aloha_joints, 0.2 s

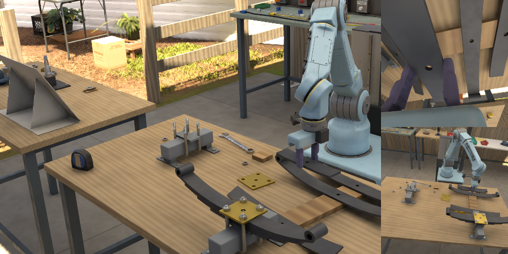R joints -13 26 16 97 -26 68 -72, 520 212 143, 0 1 -100, -100 9 0, 44. Torso joints 475. Camera 1645 1115 824, -57 -73 -37, -77 64 -7
[-0.235, 0.459, 0.272, 1.686, -0.460, 1.183, -1.252, 0.61, 0.475]

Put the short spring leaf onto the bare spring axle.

[-0.145, 0.413, 0.269, 1.736, -0.444, 1.176, -1.350, 0.47, 0.475]
